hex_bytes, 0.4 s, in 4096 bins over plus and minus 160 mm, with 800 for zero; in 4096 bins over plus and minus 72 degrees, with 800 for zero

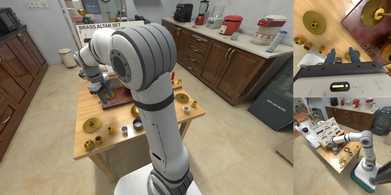R -209 423 444, 19 98 -5, 29 -1 96, 45. Base. Head -23 43. Camera 550, 0 68 73, 100 0 0

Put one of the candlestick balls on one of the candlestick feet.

90F3AA8877E47727AB89B800800800800800
